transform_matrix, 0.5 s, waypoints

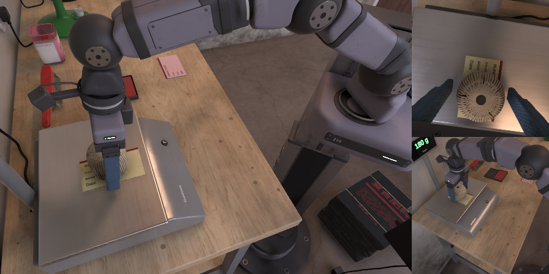R 441 -462 133, 11 -12 -99, -71 -71 0, 104. Camera 651 -177 612, -59 -21 -78, -41 91 6
matrix: 0.698 -0.708 0.111 0.441 -0.698 -0.706 -0.117 -0.462 0.161 0.004 -0.987 0.133; gripper: 0.104

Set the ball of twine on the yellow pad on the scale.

matrix: 0.704 -0.701 0.113 0.437 -0.692 -0.713 -0.110 -0.459 0.158 -0.001 -0.987 0.160
